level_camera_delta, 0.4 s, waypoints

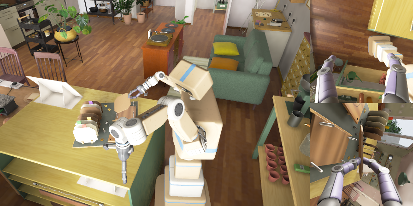R -222 1053 1381, -82 48 -31, -39 -87 -30, 0, tips 0 -7 145, 0 7 146. L -133 799 551, 0 100 0, 4 0 100, 126, tips 0 75 146, 0 -74 147. Base. Camera 1241, -1 63 78, 100 1 0

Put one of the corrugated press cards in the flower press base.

R522555526468508490501t500525485i500464473 L500500500500500500500 B500500500
